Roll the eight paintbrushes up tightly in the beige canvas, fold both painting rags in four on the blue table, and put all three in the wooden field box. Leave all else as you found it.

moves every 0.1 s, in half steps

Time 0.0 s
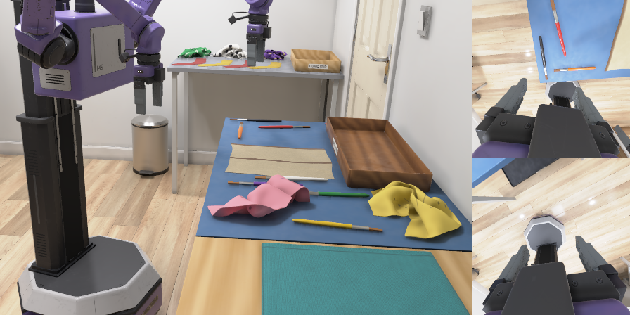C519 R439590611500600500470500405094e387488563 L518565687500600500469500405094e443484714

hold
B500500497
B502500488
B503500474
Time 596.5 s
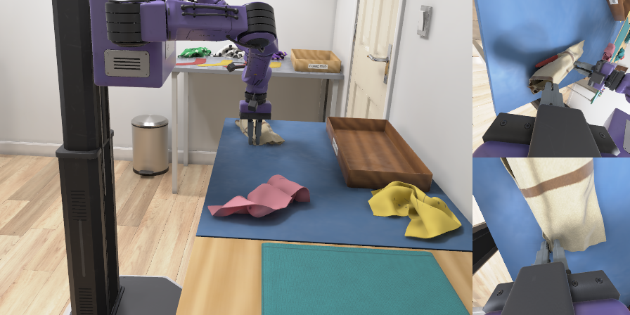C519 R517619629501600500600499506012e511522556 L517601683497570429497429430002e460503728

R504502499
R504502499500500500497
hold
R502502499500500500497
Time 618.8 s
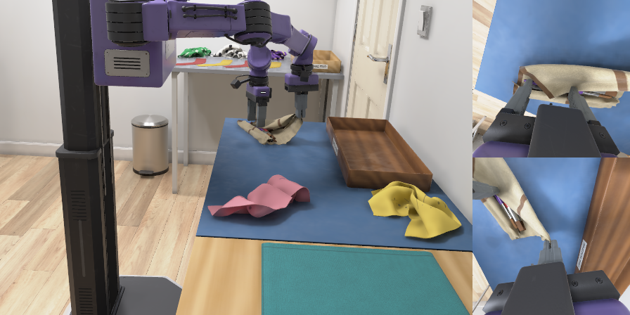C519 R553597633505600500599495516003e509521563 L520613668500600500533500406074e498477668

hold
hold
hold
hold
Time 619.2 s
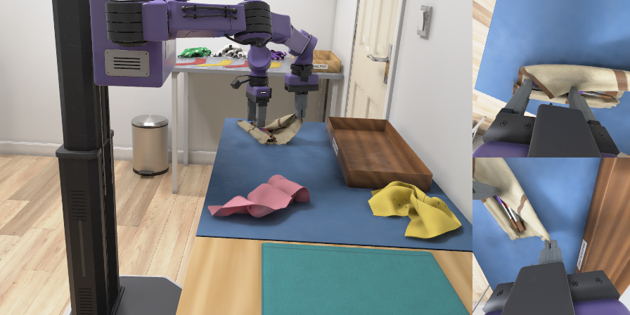C519 R553597633505600500599495516003e509521563 L520613668500600500533500406074e499477668

hold
hold
hold
hold
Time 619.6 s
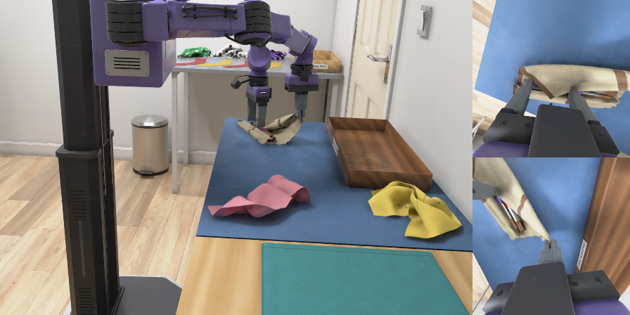C519 R553597633505600499599495516003e509521563 L520613668500600500533500406074e499477668

hold
hold
hold
hold
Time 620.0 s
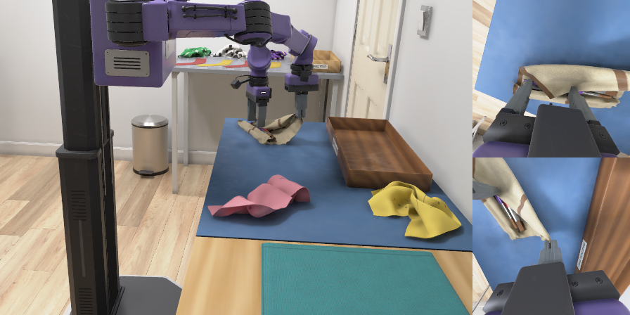C519 R553597633505600499599495516003e509521563 L520613668500600500533500406074e499477668

hold
hold
hold
hold
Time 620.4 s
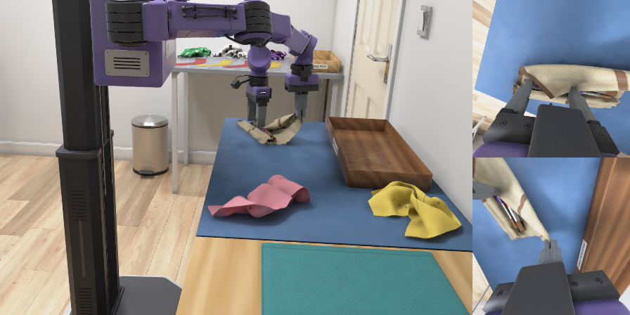C519 R553596633505600499599495516003e509521563 L520613668500600500533500406074e499477668

L500500500500500500496
hold
L500500500500500500496
L500500500500500500496
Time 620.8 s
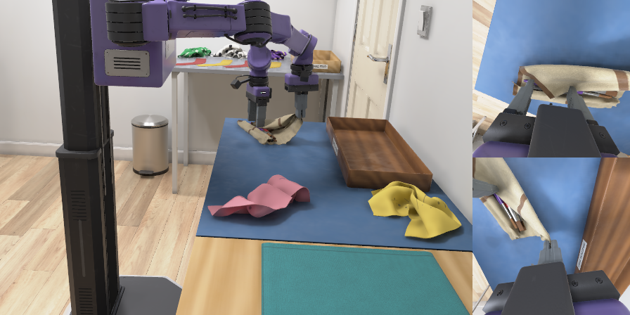C519 R553596633505600499599495516003e509521563 L520613668500600500533500406066e499477668

L500500500500500500496
L500500500500500500496
L500500500500500500496
hold
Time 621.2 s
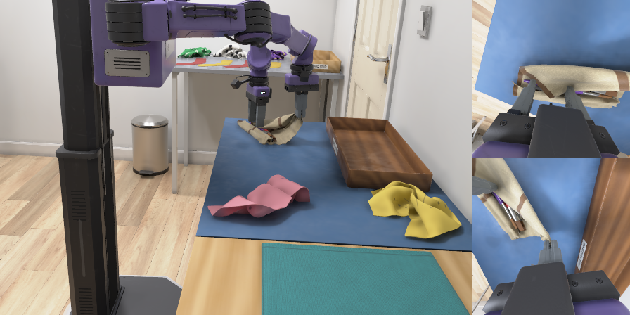C519 R553596633505600499599495516003e509521563 L520614668500600500533500406060e499477668

L500500500500500500496
hold
L499500498500500500496
hold
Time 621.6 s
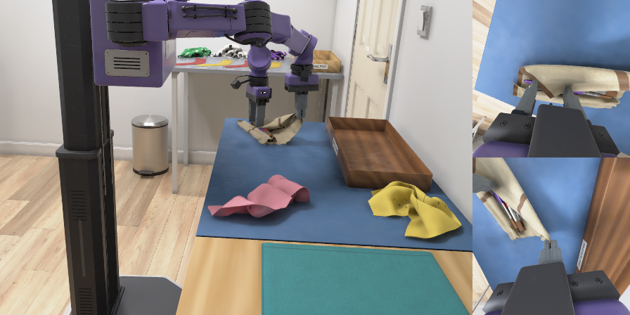C519 R553597633505600499599495516003e509521563 L520614668500600500533500406052e499477668

L499500498500500500496
hold
L500498500500500500496
hold
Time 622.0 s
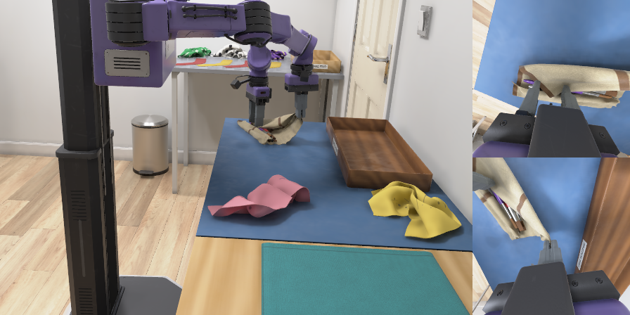C519 R553596633505600500599495516003e509521563 L520614668500600500533500406044e499477668

L500500500500500500496
L500500500
L500500500500500500496
hold
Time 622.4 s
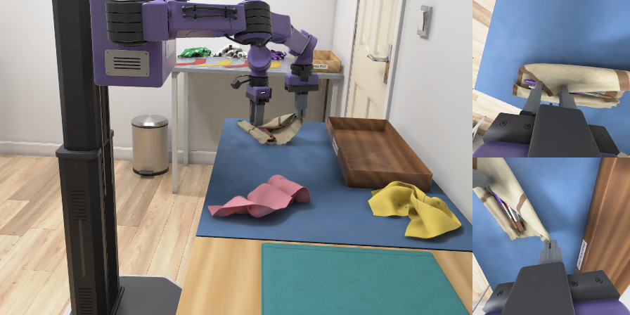C519 R553596633505600499599495516003e509521563 L520614668500600500533500406036e499477668

L500500500500500500496
hold
L500500500500500500496
hold
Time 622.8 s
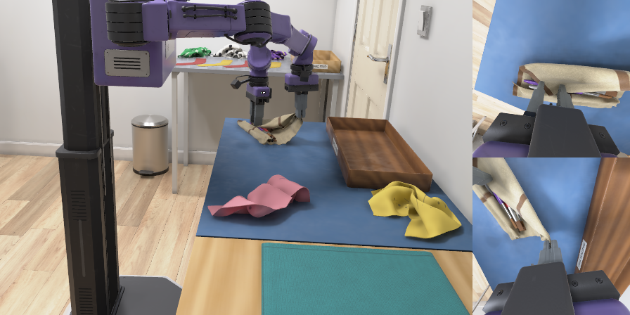C519 R553596633505600499599495516003e509521563 L520614668500600500533500406028e499477668

L500500500500500500496
hold
L500500500500500500496
hold
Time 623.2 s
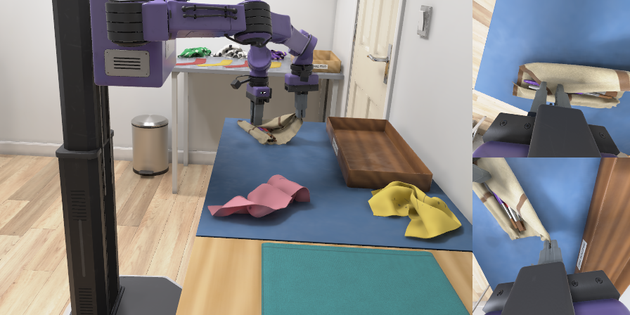C519 R553596633505600500599495516003e509521563 L520614668500600500533500406020e499477668

L500500500500500500496
hold
L499498498502500499496
hold
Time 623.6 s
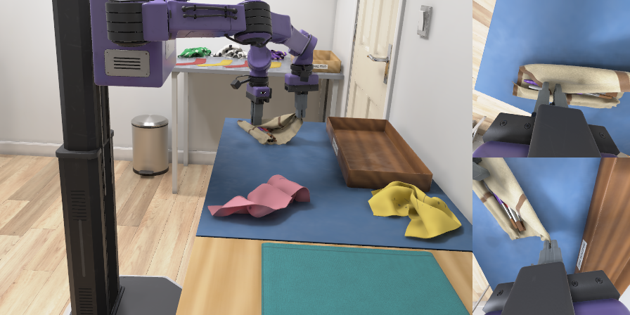C519 R553597633505600499599495516003e509521563 L520614668500600500533500406012e499477668

L499498498500500500497
L500500500
L500500500500500500497
hold
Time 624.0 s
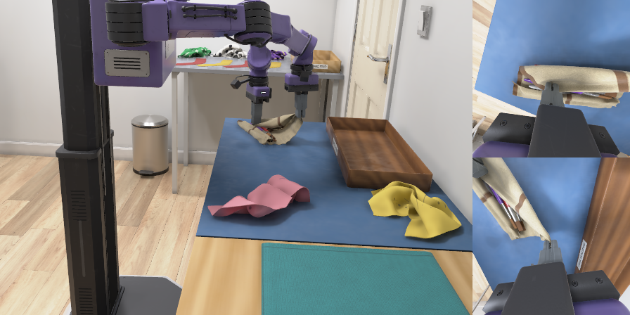C519 R553597633505600499599495516003e509521563 L520613668500600500533500406002e499477668

L500500500500500500497
hold
hold
L500500500500500500506
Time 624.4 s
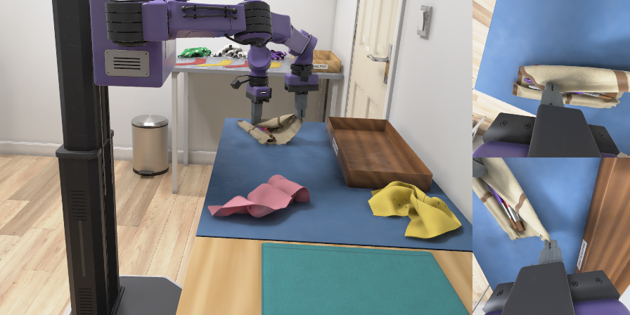C519 R553596633505600500599495516003e509521563 L520613668500600500533500406001e499477668

hold
hold
hold
hold
hold
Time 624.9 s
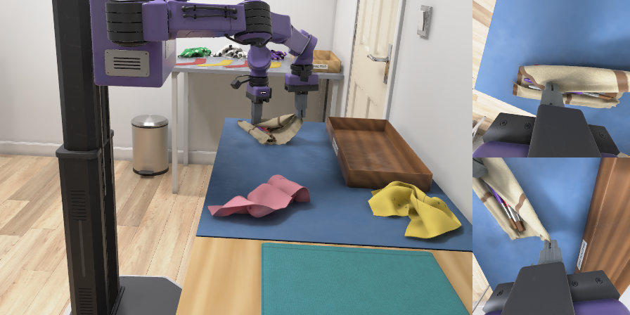C519 R553596633505600500599495516003e509521563 L520613668500600500533500406002e499477668

L498498501
L500496503
L501490504
L501486507
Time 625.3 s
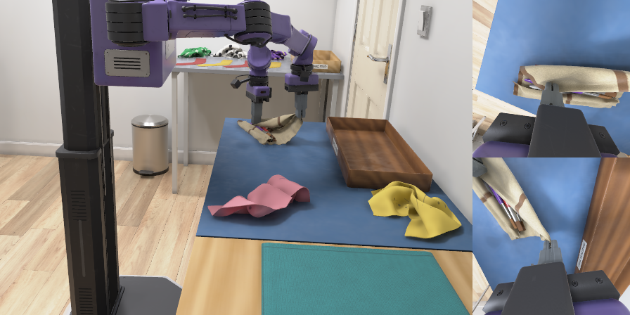C519 R553597633505600500599495516003e509521563 L520613668500600500533500406002e498477668

L502480509
R502500499 L502476511
L505472514
R504502499 L507468518
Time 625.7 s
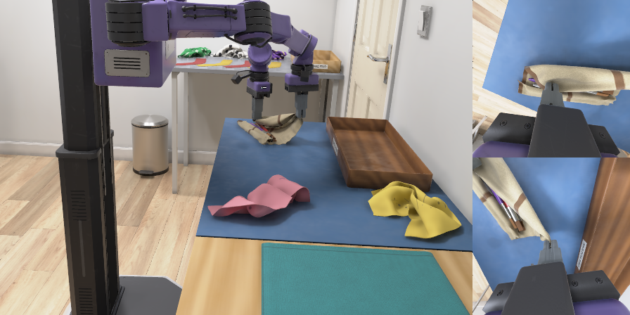C519 R553597633505600500599495516003e509521563 L521610669500600500533500406002e496474669

L509468519
R504502499 L510470521e479482521
R504502499 L514472522501502504500e483486523
R506504500 L515472524501504507500
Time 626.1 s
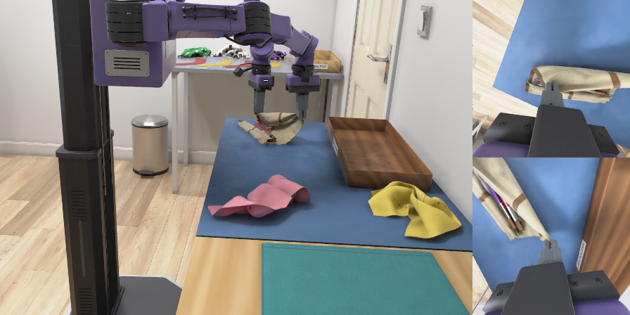C519 R554597633505600500599495516003e509521563 L522604673500600500533500406002e492471673

R506506500500502497500 L521472527501504510500
R507506499 L523474530501506510500
R509506498500504497500 L526476530501506510500
R510508496 L529478528499506511500
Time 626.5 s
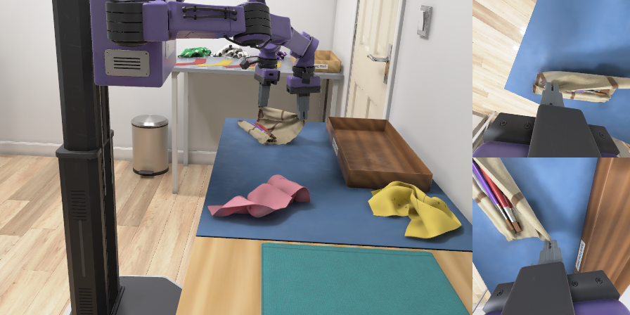C519 R555598633506600500599494515003e509522564 L525600677495600500531502405002e490470676

R510510496 L531482523501506513500
R510510496500502497500 L533486519501506513500
R510512496500504497500 L533492511501506513500
R510512494 L532498504501508513500
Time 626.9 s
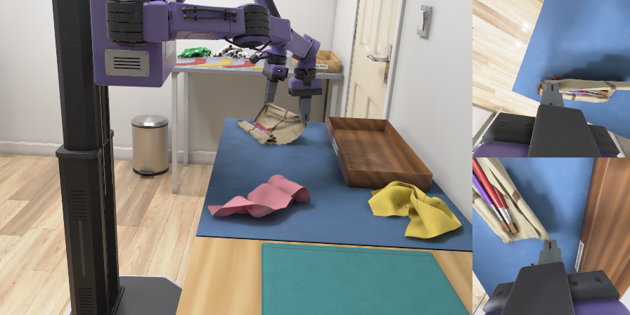C519 R556599632507600500599493514003e508523564 L531597681488599500527503404002e492472679

R510514494500506500500 L533506501501508513500
R512516492 L536512498499510514500
R512518489500506500500 L537516497499510514500
R512520487500506500500 L537520497499510517500
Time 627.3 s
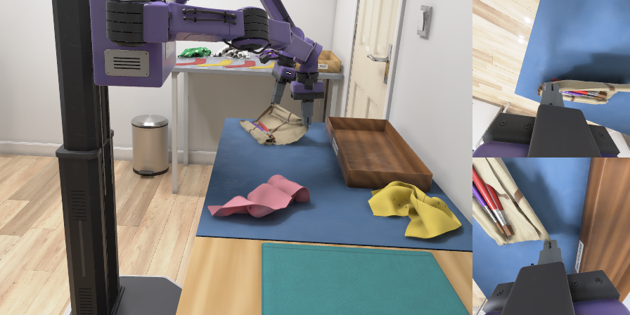C519 R558602631507600500599493511003e508525565 L537598681480598500522505403002e497479679

R512520484500506500500 L537522497499510517500
R512520484500506500500 L539522496498510515500
R511518482 L539522496499510514500
R510516484500506500500 L536522495499510514500
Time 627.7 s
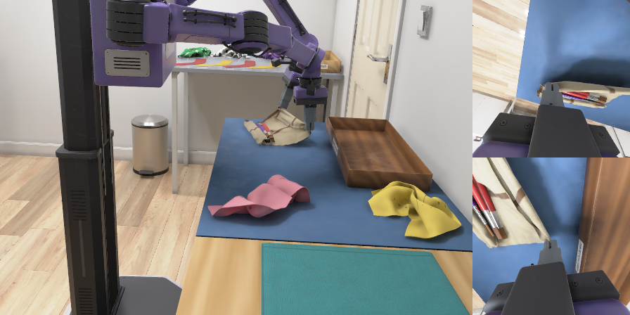C519 R560606629507600499599493507003e508527565 L544602681469595501515505401002e503488678

R507516483502506499500 L534520494498510513500
R506514482502506499500 L533518492498510513500
R503514479500506500500 L532518488498510510500
R503512476500506500500e507506478 L531518484498510510500
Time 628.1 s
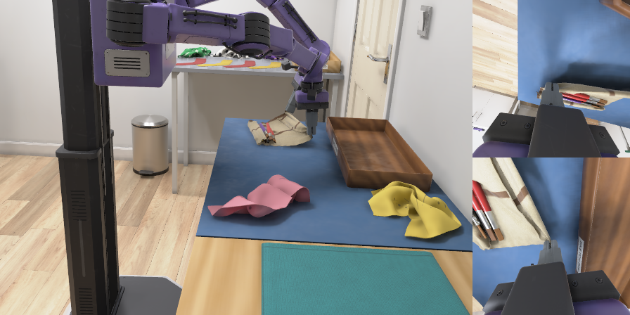C519 R561608626507600500600493504003e509528562 L550605680462592501509505401002e508499676

R503512476500508500500 L530518479498508510500
R502512475500508500500 L528516478498508510500
R503510476500506500500 L527516479498508510500
R502508477500504500500 L523514480497508508500
